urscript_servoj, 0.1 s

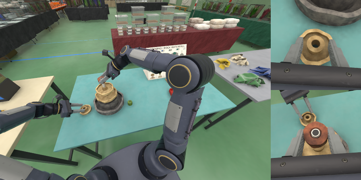R joints -32 25 -22 84 40 61 98, 516 5 248, 18 75 -64, 97 -23 0, 41. L joints 21 32 3 95 36 57 63, 509 201 47, 19 -74 -64, -97 -25 0, 46. Torso joints 393. Base. Head -21 47. Camera 47 -28 606, 63 -25 -73, -37 -93 0
servoj([-0.5648, 0.4281, -0.3909, 1.4592, 0.6999, 1.0691, 1.7185]) # right
rq_move(159) # right
servoj([0.3742, 0.5522, 0.0606, 1.6605, 0.6219, 0.9888, 1.0966]) # left
rq_move(148) # left
set_torso([0.393])
set_base([0.000, 0.000, 0.0000])
set_head([-0.3747, 0.8199])

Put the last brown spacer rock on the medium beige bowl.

servoj([-0.5317, 0.4485, -0.3741, 1.5288, 0.7371, 1.0073, 1.6363]) # right
rq_move(178) # right
servoj([0.3707, 0.5719, 0.0649, 1.6680, 0.6301, 0.9609, 1.0849]) # left
set_base([0.000, 0.000, -0.0001])
